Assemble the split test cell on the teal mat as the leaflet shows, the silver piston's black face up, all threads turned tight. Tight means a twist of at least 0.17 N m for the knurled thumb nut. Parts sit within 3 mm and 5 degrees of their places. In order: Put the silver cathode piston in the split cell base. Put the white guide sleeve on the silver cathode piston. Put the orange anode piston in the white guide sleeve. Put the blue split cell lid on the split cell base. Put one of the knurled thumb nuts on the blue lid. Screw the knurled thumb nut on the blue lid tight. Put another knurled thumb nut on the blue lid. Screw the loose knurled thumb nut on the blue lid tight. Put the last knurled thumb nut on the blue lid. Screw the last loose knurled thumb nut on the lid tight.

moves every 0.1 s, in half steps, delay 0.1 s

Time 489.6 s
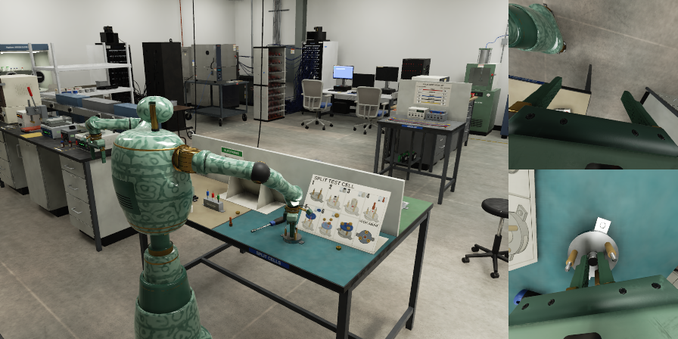C518 R546727684500600500482500402026e505631641 L269664794500600500423500564110e337616816

hold
R499496499
R499480499
R500462500
R501444501
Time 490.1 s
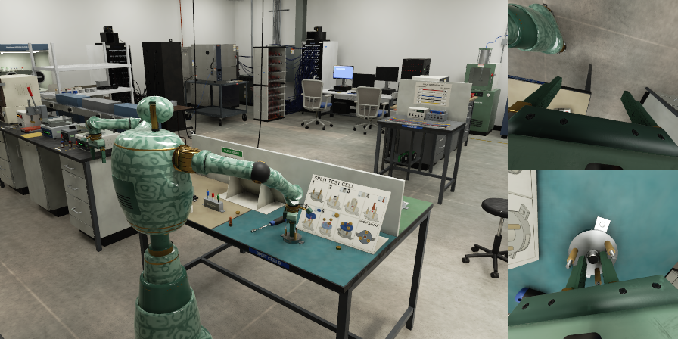C518 R545725684500600500482500402026e505630640 L269664794500600500423500564110e337616816

R499432501499500501540
R487418506499498501540
R471414515500498500527
R443438532500498500500
R416468547499496501500
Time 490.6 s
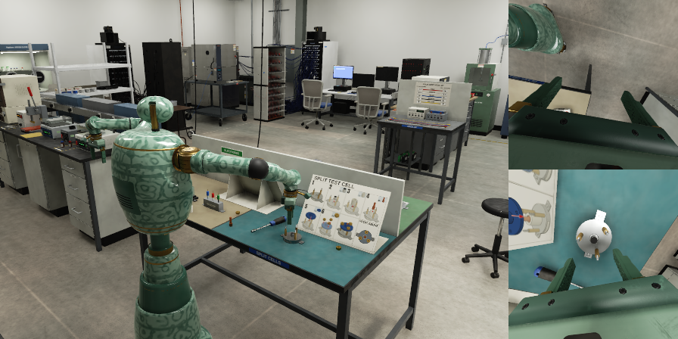C518 R542706686501600500483500402070e503624632 L269664794500600500423500564110e337616816

R403490556499494501500
R401498558500494500500e507492517
R399502557501494501500
R399500557
R397500556500496503500
